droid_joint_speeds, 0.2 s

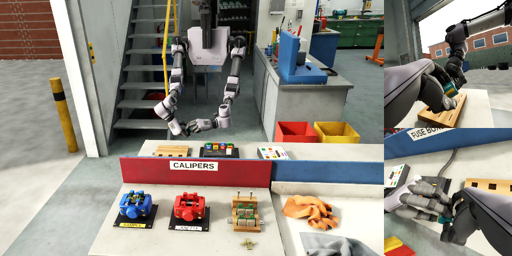R joints 48 -8 42 34 -87 18, 592 -36 113, -60 61 -52, 77 24 -59, 13, tips 15 26 108, 22 64 110, 5 45 63, -12 42 56, -28 40 51. L joints 31 -5 60 77 -68 -57, 596 -25 127, -3 -78 -63, -60 51 -61, 39, tips 15 -20 124, 23 -74 125, 5 -73 126, -11 -40 66, -27 -38 59. Torso joints 604. Base. Camera 2045 323 884, -87 -20 -45, -21 98 -3

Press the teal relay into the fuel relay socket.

[-0.01, 0.00, 0.01, 0.00, -0.01, 0.00, 1.00, 0.000, 0.000, 0.000, 0.000, 0.000, 0.000, 0.000, 0.000, 0.000, 0.000, 0.000, 0.000, 0.000, 0.000, 0.000, -0.28, -0.10, 0.51, -0.31, 0.23, 0.21, 0.68, 0.000, -0.024, 0.004, 0.000, 0.025, 0.000, 0.000, 0.031, 0.003, 0.000, 0.000, 0.000, 0.000, 0.000, 0.000, 0.000, 0.000, 0.000, 0.00]
